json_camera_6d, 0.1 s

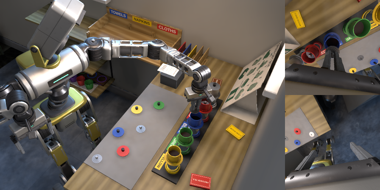R -388 166 1037, 2 69 72, -72 51 -47, 110. L 248 55 1332, 1 68 73, -96 20 -18, 12. Base. Camera 1209, -2 -69 -73
{"right": {"position": [-0.388, 0.166, 1.037], "rotation": [0.695, 0.514, -0.503, -0.719, 0.512, -0.470], "gripper": 0.110}, "left": {"position": [0.248, 0.055, 1.332], "rotation": [0.271, 0.700, -0.660, -0.963, 0.202, -0.180], "gripper": 0.012}, "base": [0.000, 0.000, 0.000]}

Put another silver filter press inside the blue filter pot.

{"right": {"position": [-0.388, 0.167, 1.037], "rotation": [0.695, 0.514, -0.503, -0.719, 0.512, -0.470], "gripper": 0.110}, "left": {"position": [0.257, 0.069, 1.326], "rotation": [0.272, 0.697, -0.663, -0.962, 0.209, -0.175], "gripper": 0.007}, "base": [0.000, 0.000, 0.000]}
